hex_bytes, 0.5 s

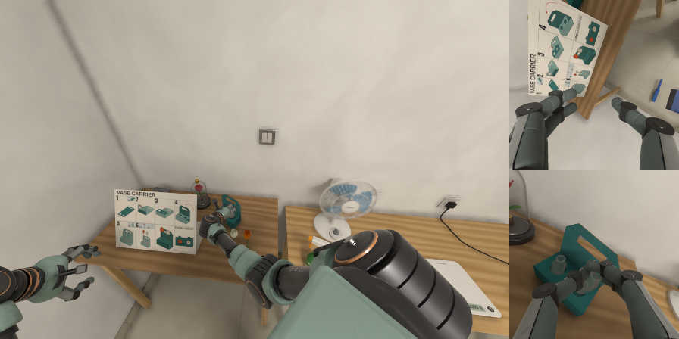R -134 686 622, 20 47 86, 89 -45 4, 1, tips 0 -13 144, 12 -3 142, -12 14 147. L -471 510 234, -8 81 57, 19 58 -79, 50, tips 0 34 145, 12 -33 146, -12 -33 146. Base. Head -43 35. Camera 829, 0 58 82, 100 0 0

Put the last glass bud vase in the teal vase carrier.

7C17E281984E76D7F7FFF8008008008008008008008008008008008008008008009B9800800800800800800800800800800800800800800
